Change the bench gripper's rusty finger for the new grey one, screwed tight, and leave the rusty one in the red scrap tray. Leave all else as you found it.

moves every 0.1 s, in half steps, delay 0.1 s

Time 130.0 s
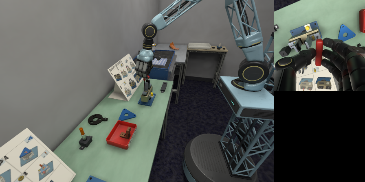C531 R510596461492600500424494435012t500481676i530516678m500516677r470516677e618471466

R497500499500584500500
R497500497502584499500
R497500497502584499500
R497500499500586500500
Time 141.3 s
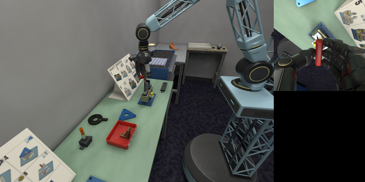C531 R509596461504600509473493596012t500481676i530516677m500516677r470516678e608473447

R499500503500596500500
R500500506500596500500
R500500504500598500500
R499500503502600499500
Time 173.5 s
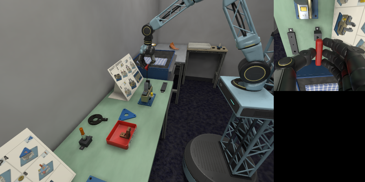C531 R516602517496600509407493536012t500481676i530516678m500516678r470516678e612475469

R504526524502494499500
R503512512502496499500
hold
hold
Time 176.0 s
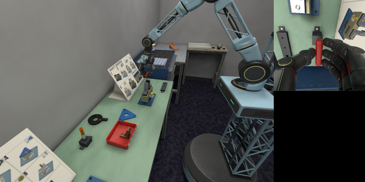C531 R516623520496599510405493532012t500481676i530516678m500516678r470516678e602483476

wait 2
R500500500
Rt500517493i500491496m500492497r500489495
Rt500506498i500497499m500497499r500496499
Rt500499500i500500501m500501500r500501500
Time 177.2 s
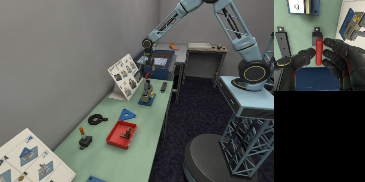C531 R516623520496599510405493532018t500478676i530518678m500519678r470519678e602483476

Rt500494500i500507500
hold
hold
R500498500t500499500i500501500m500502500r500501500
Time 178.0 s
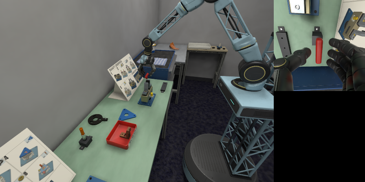C531 R516619520496599510405493532048t500464676i530534678m500535678r470535678e604481475

R502414499t500491500i500509500m500508500r500508500
R500410500m500505500
R500428500
R500452500
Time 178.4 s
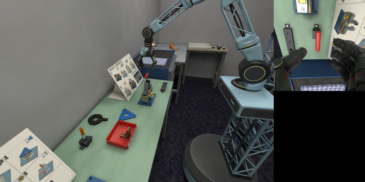C531 R516602520495599510405492532063t500456676i530543678m500542678r470542678e611476471

R500478500
hold
R500500500
hold
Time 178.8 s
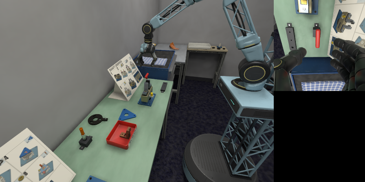C531 R516599520496599510405493532064t500455676i530543678m500543678r470542678e612475471

hold
hold
hold
hold
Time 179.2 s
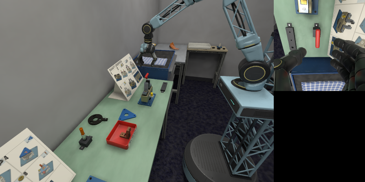C531 R516599520496599510405493532064t500455676i530543678m500543678r470542678e612475471

hold
hold
hold
hold
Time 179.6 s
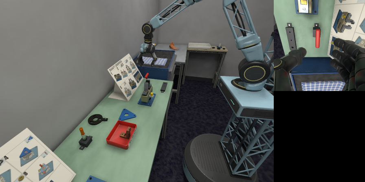C531 R516599520496599510405493532064t500455676i530543678m500543678r470542678e612475471

done
